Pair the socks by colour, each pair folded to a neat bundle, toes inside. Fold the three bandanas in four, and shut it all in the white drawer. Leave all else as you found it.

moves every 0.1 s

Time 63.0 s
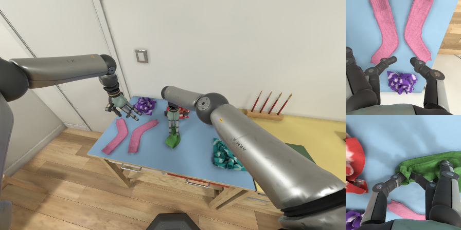C544 R495655384500600500504500400002t500496644i523582644m500515645r477578645e525559315 L419621374500600500402500522029t500525645i523397629m500477646r477399631e398529304

Ri500500499
Ri500497501
Ri500495502
hold
hold
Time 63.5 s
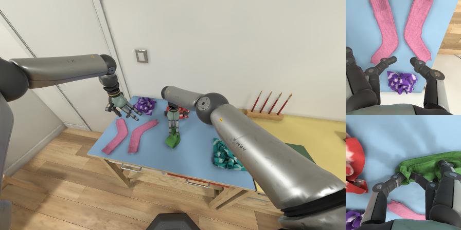C544 R495655384500600500504500400002t500496644i523579644m500515645r477578645e525559315 L419621374500600500402500522029t500525645i523397629m500477646r477399631e398529304

hold
R501497497
R502493497i500499501
R502488495
R502483494
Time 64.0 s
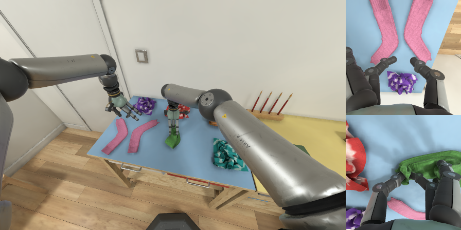C544 R495651382500600500504500400002t500496644i523578645m500515645r477578645e526556315 L419621373500600500402500522029t500525645i523397629m500477646r477399631e398529303

R502482493501501500500
R502484491
R502484490502502500500
R501485489503502500500e517491503
R501486488503502500500
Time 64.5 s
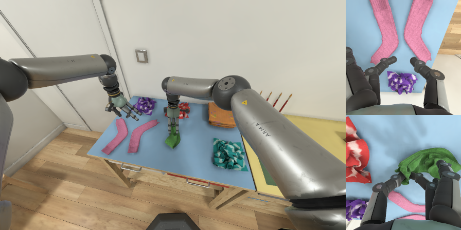C544 R495643379500600504501504400002t500496644i523578645m500515645r477578645e536546317 L419621373500600500402500522029t500525645i523397629m500477646r477399631e398529304

R501487486503503500500
R501487484504503500500
R500487483504503500500
R500490486503502500500
R500493490501501500500
